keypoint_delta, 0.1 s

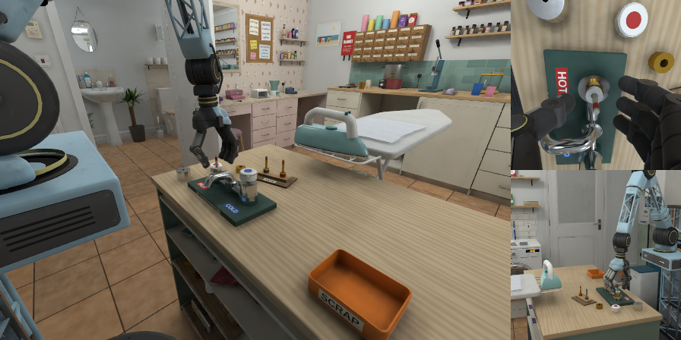R -135 283 747, 5 100 3, 78 -6 62, 55, tips 0 -40 176, 30 37 178, 0 38 178, -30 37 178. Camera 386, 0 40 92, 100 1 0

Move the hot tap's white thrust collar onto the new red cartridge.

R501523499515499515482501488t500512500i500488500m500488500r500488500
